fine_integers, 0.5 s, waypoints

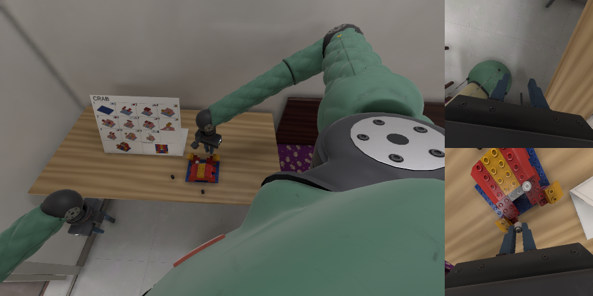R 550 -322 811, 0 0 -100, 89 45 0, 14. L 521 186 832, 0 0 -100, 74 -68 0, 40. Head -39 54. Camera 118 -47 1551, 45 -37 -82, -63 -78 0
54968,-32184,81082,-16444,-26766,-36,1429,52122,18648,83226,-28749,-12663,4,4033,-6826,9493

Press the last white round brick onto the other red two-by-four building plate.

51984,-28519,80428,-11357,-29270,-7,26,52134,18663,83231,-28757,-12660,-2,4033,-6812,9491
